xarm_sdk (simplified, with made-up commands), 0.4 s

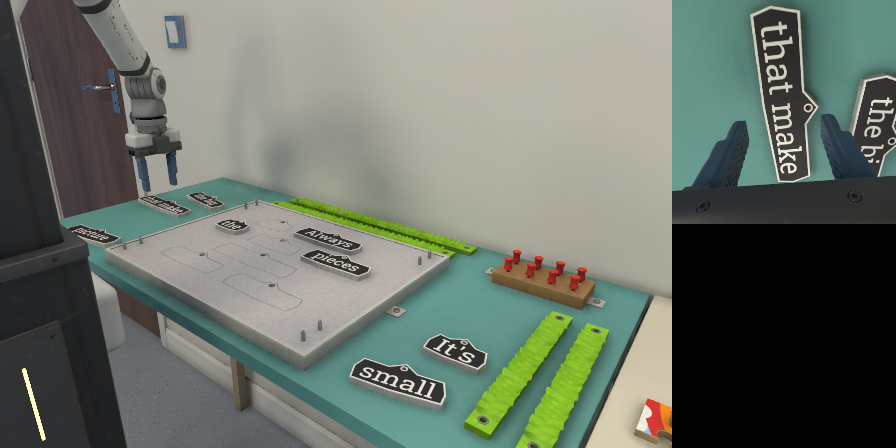R 360 -441 862, 0 0 -100, 1 -100 0, 57. Base. Camera -698 75 1183, 64 -68 -36, -73 -69 0
arm.set_servo_cartesian([360.2, -441.2, 861.7, 179.9, 0.2, 0.7])
arm.set_gripper_position(440)
base.move(0.0, 0.0, 0.0)

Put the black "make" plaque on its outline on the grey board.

arm.set_servo_cartesian([388.2, -441.3, 837.8, 179.9, -0.1, 0.7])
